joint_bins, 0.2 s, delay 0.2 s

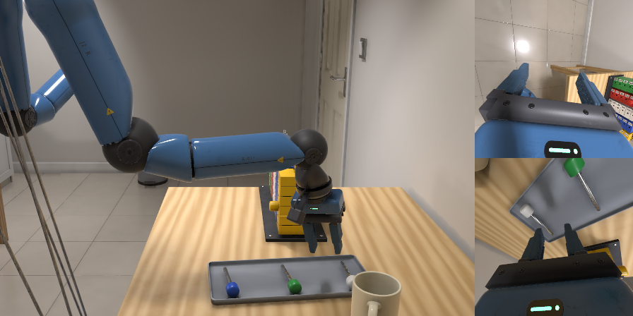R joints 24 14 79 7 -78 -59, 545 -391 77, 28 1 -96, -55 82 -15, 41. L joints 43 -7 120 16 -89 -168, 404 432 183, 47 6 -88, 71 -63 33, 94. Torso joints 792. Base. Camera -96 -1046 529, 52 80 -28, 84 -54 0

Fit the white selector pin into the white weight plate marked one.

133 141 108 123 127 97 112 128 128 128 128 128 128 255 128 128 128 128
